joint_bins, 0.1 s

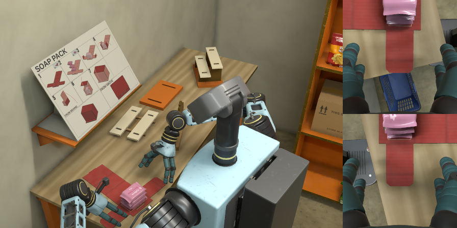R joints 56 59 -71 117 89 -61 52, 413 -108 867, 2 53 -85, 100 -4 0, 112, tips 19 -66 131, 19 66 131, -19 65 131, -19 -65 131. L joints 31 51 -40 112 83 -79 40, 422 137 866, -2 -53 -85, -100 4 0, 112, tips 19 66 131, 19 -66 131, -19 -66 131, -19 66 131. Torso joints 675. Base. Camera -372 733 2021, 51 -61 -60, -77 -64 -1

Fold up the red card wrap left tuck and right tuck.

127 127 127 127 125 129 128 237 128 131 128 128 123 128 128 124 128 128 132 128 127 127 127 127 127 129 127 236 128 124 128 128 132 128 128 132 128 128 124 128 128 128 128 128
